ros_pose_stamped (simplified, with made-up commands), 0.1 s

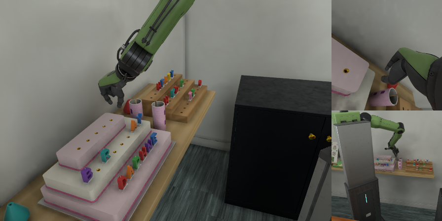R 254 -629 123, -9 -26 -96, 63 -76 14, 11, tips 15 28 125, 15 65 126, 7 43 74, -10 40 66. Base. Camera 366 104 478, -33 -81 -48, -92 40 -4
pose: {position: {x: 0.2540, y: -0.6291, z: 0.1228}, orientation: {x: 0.935, y: 0.327, z: -0.087, w: 0.107}}
gripper: {position: 0.0106}
thumb: {thumb_x: 0.0151, thumb_y: 0.0285, thumb_z: 0.1246}
index: {index_x: 0.0151, index_y: 0.0649, index_z: 0.1256}
middle: {middle_x: 0.0066, middle_y: 0.0433, middle_z: 0.0739}
ring: {ring_x: -0.0096, ring_y: 0.0403, ring_z: 0.0656}
base: {forward: 0.0000, left: 0.0000, turn_left: 0.000}

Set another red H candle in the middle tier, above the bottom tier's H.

pose: {position: {x: 0.2298, y: -0.6814, z: 0.1171}, orientation: {x: 0.911, y: 0.397, z: -0.082, w: 0.075}}
gripper: {position: 0.0107}
thumb: {thumb_x: 0.0152, thumb_y: 0.0279, thumb_z: 0.1246}
index: {index_x: 0.0150, index_y: 0.0647, index_z: 0.1256}
middle: {middle_x: 0.0065, middle_y: 0.0434, middle_z: 0.0741}
ring: {ring_x: -0.0096, ring_y: 0.0404, ring_z: 0.0651}
